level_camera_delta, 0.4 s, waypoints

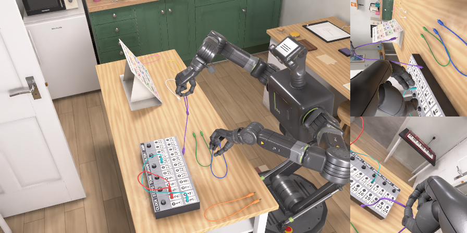R -13 890 1238, -4 100 0, -95 -4 -30, 0, tips 17 40 107, 19 52 108, 7 45 63, -10 43 56, -22 41 51. L 102 1025 1020, -63 77 -14, 21 0 -98, 24, tips 15 -27 124, 24 -66 125, 6 -66 125, -10 -40 66, -22 -39 60. Base. Camera 1213, -4 63 78, 100 6 0

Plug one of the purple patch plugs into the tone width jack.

R521497412500483495501t503522484i504482484m500500501r500500500l500500500 L500501500500500500501t500500500i500499500m500499500r500500500l500500500 B500500500
